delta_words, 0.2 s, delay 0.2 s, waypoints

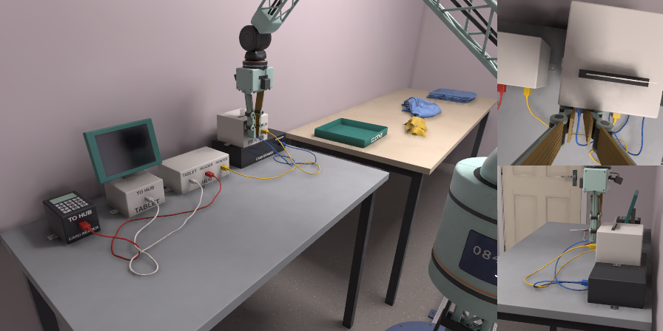R 24 388 1246, 0 100 0, 66 0 75, 16. Camera 1358, 0 39 92, 100 -1 0

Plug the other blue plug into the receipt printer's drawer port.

R right 1 tipaway 0 open 15
